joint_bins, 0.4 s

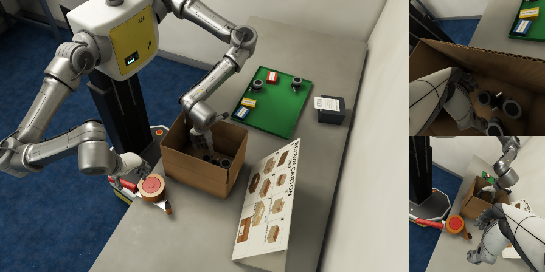R joints 16 72 7 121 106 -98 -41, 462 -423 1082, -2 -17 -98, 11 98 -17, 60, tips 12 13 134, 25 89 135, 6 89 136, -11 89 131. L joints 80 19 -86 100 88 -81 -106, 528 -85 907, 42 -17 -89, 82 -34 46, 74, tips 11 -6 134, 25 -96 135, 7 -96 135, -11 -97 132. Torso joints 782. Base. Camera 964 -682 1992, -36 48 -80, 81 59 -1

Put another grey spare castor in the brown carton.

129 128 128 128 128 128 128 147 128 128 128 128 128 128 128 128 128 128 128 128 157 146 157 143 167 108 152 182 128 128 128 128 128 128 128 128 128 128 128 128 127 128 128 128
